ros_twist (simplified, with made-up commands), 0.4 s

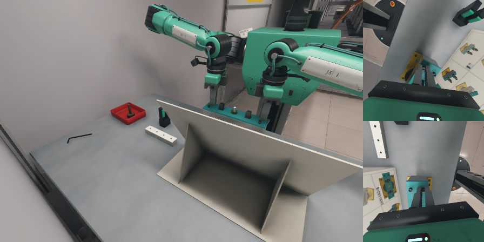R 417 -164 151, 0 0 -100, -98 -20 0, 9. L 418 32 151, 0 0 -100, 94 34 0, 8. Base. Camera 992 121 474, -66 -51 -55, -60 80 -2

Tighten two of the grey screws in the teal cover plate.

right_twist: {linear: {x: 0.000, y: 0.000, z: 0.000}, angular: {x: -0.01, y: 0.00, z: -0.01}}
right_gripper: {position: 0.024}
left_twist: {linear: {x: -0.001, y: 0.000, z: 0.000}, angular: {x: 0.00, y: 0.00, z: 0.01}}
left_gripper: {position: 0.023}
cmd_vel: {linear: {x: 0.000, y: 0.000}, angular: {z: 0.000}}
